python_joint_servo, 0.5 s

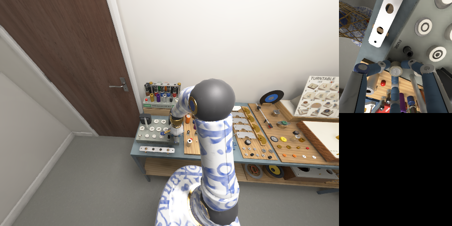R joints -27 24 -5 124 2 30 20, 413 135 935, 3 -1 -100, 100 0 3, 28, tips 0 -21 145, 18 13 145, -21 11 146. Torso joints 590. Base. Head 3 48. Camera 19 155 1613, 67 4 -74, 5 -100 0
arm.servo_j([-0.464, 0.422, -0.095, 2.169, 0.027, 0.526, 0.352])
arm.gripper.move(0.028)
arm.move_thumb(0.000, -0.021, 0.145)
arm.move_index(0.018, 0.013, 0.145)
arm.move_middle(-0.021, 0.011, 0.146)
torso.move(0.590)
base.move(0.000, 0.000, 0.000)
head.move(0.055, 0.837)

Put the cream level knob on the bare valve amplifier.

arm.servo_j([-0.432, 0.321, -0.085, 2.158, -0.003, 0.640, 0.252])
arm.gripper.move(0.027)
arm.move_thumb(0.000, -0.021, 0.146)
arm.move_index(0.017, 0.010, 0.145)
arm.move_middle(-0.016, 0.009, 0.145)
